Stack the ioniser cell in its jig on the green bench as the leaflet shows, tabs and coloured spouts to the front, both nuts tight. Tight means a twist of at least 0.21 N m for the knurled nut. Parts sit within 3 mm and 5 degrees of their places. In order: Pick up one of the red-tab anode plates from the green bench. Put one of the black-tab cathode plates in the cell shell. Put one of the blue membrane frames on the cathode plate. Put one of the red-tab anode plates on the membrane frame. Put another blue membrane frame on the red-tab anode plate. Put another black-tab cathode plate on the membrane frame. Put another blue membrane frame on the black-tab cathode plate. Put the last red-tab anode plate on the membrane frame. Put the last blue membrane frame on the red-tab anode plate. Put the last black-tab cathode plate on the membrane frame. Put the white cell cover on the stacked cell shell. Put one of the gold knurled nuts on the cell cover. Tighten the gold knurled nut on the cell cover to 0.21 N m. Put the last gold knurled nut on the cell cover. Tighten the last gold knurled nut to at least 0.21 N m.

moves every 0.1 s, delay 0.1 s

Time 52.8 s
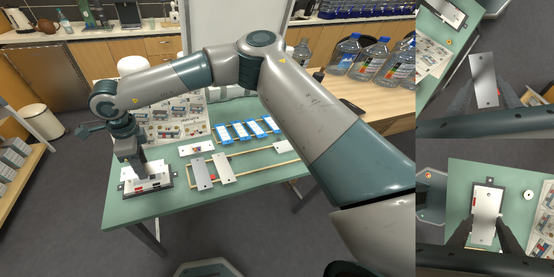C546 R441613325500600499472501596055e524530341 L361555328500600500451500413055e338520253

R500505501487500497500
R500505501488500497500
R500505500
R501506500
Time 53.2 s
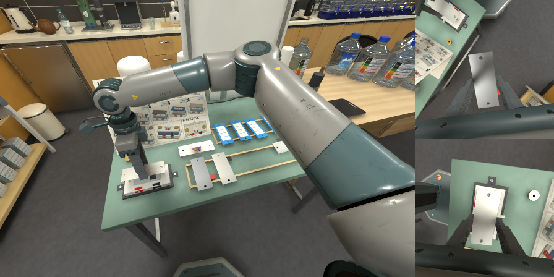C546 R441615325504599486472515595055e523537342 L361555328500600500451500413055e338520253

R501506500500500500500
R501507499503500501500
R501506499506500502500
R501506499508500502500
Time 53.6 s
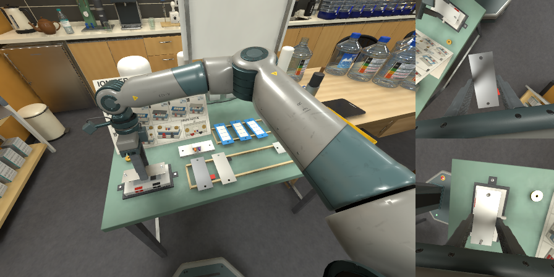C546 R441617325504599484472516595055e522538342 L361555328500600500451500413055e338520253

R501505498509500503500
R502505498510500503500
R502505498509500503500
R502505498507500502500
